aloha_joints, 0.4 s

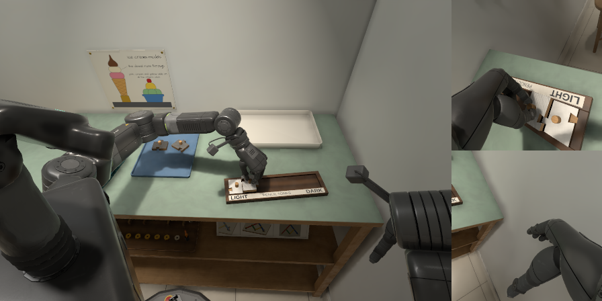R joints 92 48 -58 103 -116 95 -134, 544 -233 236, 0 0 -100, 100 0 0, 96, tips 15 -12 123, 21 106 124, 4 106 125, -13 107 122, -28 104 102. L joints 71 48 -63 101 87 -69 -24, 497 158 58, 2 6 -100, -36 93 4, 2, tips 15 -33 125, 16 -56 126, 7 -44 66, -10 -41 59, -21 -41 53. Torso joints 234. Base. Camera 165 -251 693, 37 63 -69, 85 -53 -3
[1.246, 0.844, -1.092, 1.763, 1.518, -1.197, -0.411, 0.03, 0.015, -0.033, 0.125, 0.016, -0.056, 0.126, 0.007, -0.044, 0.066, -0.010, -0.041, 0.059, -0.021, -0.041, 0.053, 1.602, 0.832, -1.017, 1.791, -2.018, 1.657, -2.334, 1.00, 0.015, -0.012, 0.123, 0.021, 0.106, 0.124, 0.004, 0.106, 0.125, -0.013, 0.107, 0.122, -0.028, 0.104, 0.102, 0.234, 0.000, 0.000, 0.000]

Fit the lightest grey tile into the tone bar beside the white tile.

[1.240, 0.843, -1.093, 1.758, 1.515, -1.191, -0.417, 0.00, 0.016, -0.041, 0.123, 0.018, -0.047, 0.124, 0.007, -0.044, 0.067, -0.010, -0.041, 0.058, -0.021, -0.040, 0.054, 1.602, 0.832, -1.017, 1.791, -2.018, 1.657, -2.334, 1.00, 0.015, -0.012, 0.123, 0.021, 0.106, 0.124, 0.004, 0.106, 0.125, -0.013, 0.107, 0.122, -0.028, 0.104, 0.102, 0.234, 0.000, 0.000, 0.000]
